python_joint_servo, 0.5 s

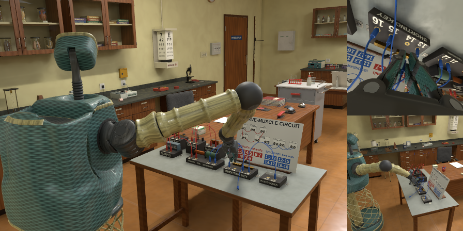R joints 133 60 18 110 -124 -31 71, 770 -487 114, 59 -3 -81, 5 100 0, 10. Torso joints 679. Base. Camera -934 -927 817, 87 43 -24, 43 -90 -4
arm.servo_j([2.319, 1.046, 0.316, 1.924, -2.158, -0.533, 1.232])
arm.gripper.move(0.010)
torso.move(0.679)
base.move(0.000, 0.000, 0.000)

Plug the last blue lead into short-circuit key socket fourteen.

arm.servo_j([2.299, 1.034, 0.320, 1.912, -2.151, -0.524, 1.233])
arm.gripper.move(0.005)
